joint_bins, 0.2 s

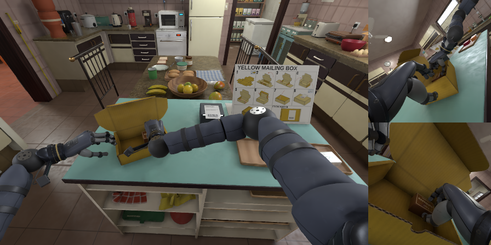R joints 80 23 -105 95 6 -71 98, 661 -50 42, 51 -6 -86, 86 4 51, 23, tips 15 21 124, 15 74 125, 6 43 74, -10 40 66, -22 39 60. L joints 37 34 -28 77 117 -62 -74, 599 126 77, 20 -67 -71, -18 69 -70, 45, tips 15 -17 125, 24 -76 126, 6 -77 126, -10 -41 66, -21 -39 60. Torso joints 654. Base. Head -19 40. Camera 132 -28 536, 73 -25 -64, -32 -95 0

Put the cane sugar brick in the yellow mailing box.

128 128 128 127 128 129 128 62 128 128 128 128 128 128 128 128 128 128 128 128 128 128 128 127 121 129 114 130 120 112 120 128 128 128 128 128 128 128 128 128 128 128 128 128 128 128 128 128 128 128 128 128
